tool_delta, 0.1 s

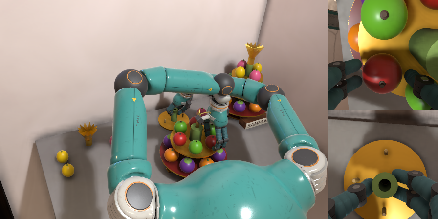R 98 912 1166, -22 92 32, 83 0 56, 18, tips 0 -17 145, 12 18 147, -12 17 146. L 216 807 881, 0 100 0, -41 0 91, 52, tips 0 35 145, 12 -34 146, -12 -34 146. Base. Camera 967, 3 61 79, 100 -6 0

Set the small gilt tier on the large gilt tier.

R500500499500500500484t500530483i500475488m500478490 L500500487500500500503t500501500i500499500m500499500
